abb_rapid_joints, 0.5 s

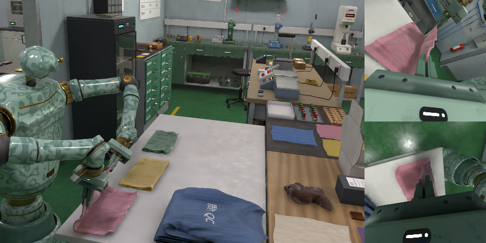R joints 117 51 -112 106 137 -103 -8, 460 -266 911, -20 0 -98, -98 -1 20, 3. L joints 114 33 -131 113 45 21 -116, 445 -24 920, 1 -93 -36, -78 -24 59, 3. Torso joints 249. Base. Camera 974 -1239 1599, -18 92 -34, 98 21 5
T_ROB_R: MoveAbsJ [116.6,51.5,-111.9,105.7,137.3,-102.8,-8.1], vmax, fine, tool0;
T_ROB_R: g_MoveTo 2.8;
T_ROB_L: MoveAbsJ [113.7,32.6,-131.4,113.0,44.8,20.7,-115.9], vmax, fine, tool0;
T_ROB_L: g_MoveTo 2.9;
Set_torso [249.0];
Set_base [0.0,0.0,0.0];

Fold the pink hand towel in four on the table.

T_ROB_R: MoveAbsJ [114.4,48.0,-112.0,98.5,140.1,-104.4,-11.2], vmax, fine, tool0;
T_ROB_R: g_MoveTo 0.3;
T_ROB_L: MoveAbsJ [118.8,26.8,-137.5,109.4,45.9,23.8,-105.8], vmax, fine, tool0;
T_ROB_L: g_MoveTo 0.0;
Set_base [0.0,0.1,0.0];
